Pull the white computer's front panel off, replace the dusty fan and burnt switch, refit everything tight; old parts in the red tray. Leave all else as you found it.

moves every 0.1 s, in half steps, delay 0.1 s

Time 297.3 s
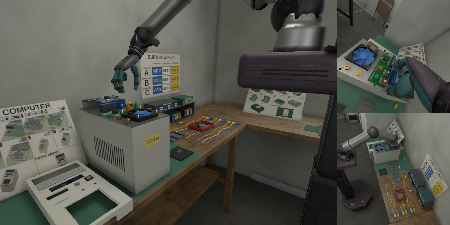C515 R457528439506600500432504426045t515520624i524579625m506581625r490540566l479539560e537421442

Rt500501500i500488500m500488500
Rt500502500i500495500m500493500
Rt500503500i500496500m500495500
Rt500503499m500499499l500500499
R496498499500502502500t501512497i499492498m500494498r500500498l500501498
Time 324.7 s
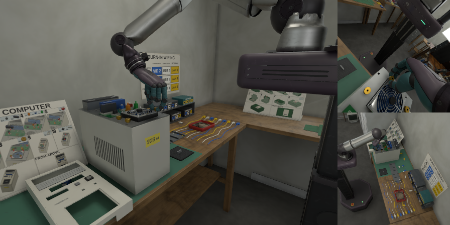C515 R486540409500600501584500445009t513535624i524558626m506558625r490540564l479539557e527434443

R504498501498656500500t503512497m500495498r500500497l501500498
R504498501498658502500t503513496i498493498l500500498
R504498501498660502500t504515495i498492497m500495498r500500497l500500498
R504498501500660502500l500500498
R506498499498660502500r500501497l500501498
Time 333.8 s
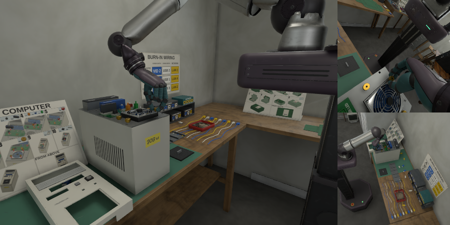C515 R486540409500600500592500461008t514534624i524557626m506557625r490540564l479539558e524433440

R504498501500648502500m500496498r500500497
R504498501498654500500t503510497r500500497l501501498e589466550
R504498501498658500500t504512496i498494498m499495498l500500498
R504498501498660502500t504514496i498494498m499494498r500500497l500500498
R504498501498660502500l500500498
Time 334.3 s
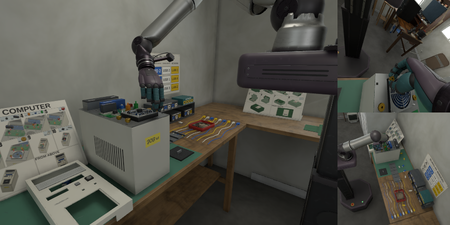C515 R486540410500600501515501401008t514534624i524557625m506556625r490540561l479540555e540427449

R504498499498660502500i498493498m500495498r500501497l500501498
R504498499500660502500r500501497l500501498
R504498499500658502500
R504498499500654502500
R506498501500652500500t504515495m500496498r500501499l500501499e525502510
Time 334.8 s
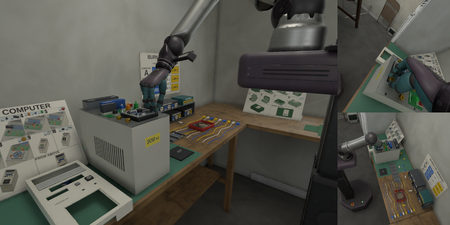C515 R486540409500600500420500440008t514533624i523556625m506556625r490541557l478541552e555419451

R506498499500650500500
R506498499502652500500
R504498499502654500500r500502499
R504498499502656500500e390546479
R504498499504658501500
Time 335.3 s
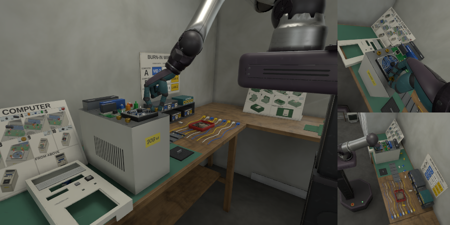C515 R486540409500600498408501539008t514534624i523556626m506556625r490543556l478542551e548424452

R505498497504658499500e370558455
R505498497504658499500
R503498496502658498500
R503496496502658498500e415562463
R503496496502658498500
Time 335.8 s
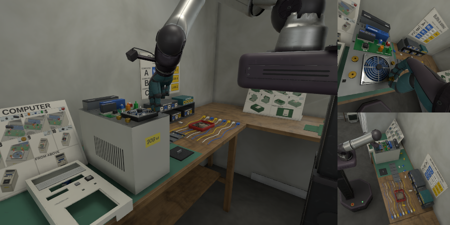C515 R486541409499600499490501600008t514534624i523556626m506556625r490543556l478542551e526435444

R502498498502660498500
R502498498500660498500
R502498498500660498500e487554514
R502498498500658500500t505515495i499493497m500497499
R502498500500658500500
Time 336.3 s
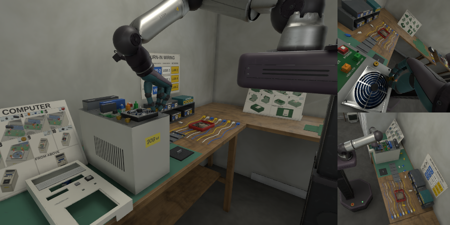C515 R486541409499600500583501555008t514534624i524556626m506556625r490543556l478542551e521445444

R502498500500660500500
R502498500498660500500
R502498500498656500500
R504496501498642500500e576512562
R504496501498620500500
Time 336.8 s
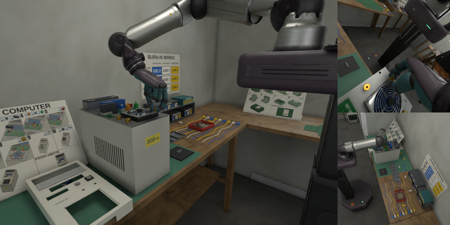C515 R486541409500600501589501455008t515534624i524556625m506557625r490543556l478542551e530449454

R504498501498582500500
hold
hold
hold
hold
